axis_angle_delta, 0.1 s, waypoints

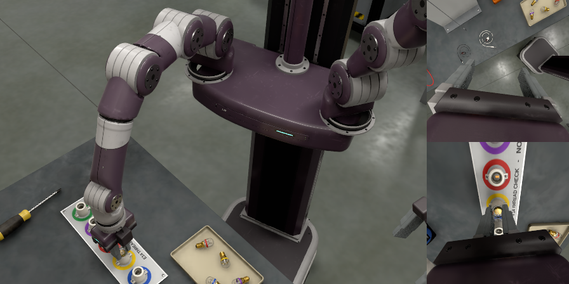R 515 -187 55, -1 1 -100, -98 18 1, 21. L 384 407 326, 26 -23 -94, -83 -55 -9, 94. Base. Camera 914 290 1059, -60 -33 -73, -48 88 0

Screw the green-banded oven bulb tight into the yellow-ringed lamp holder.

right position: 0.2 0.1 0.0; rotation: 0.00 0.00 -1.00 26.0; gripper: 1.7
left position: 0.1 0.1 -0.1
base: 0.1 0.1 0.0
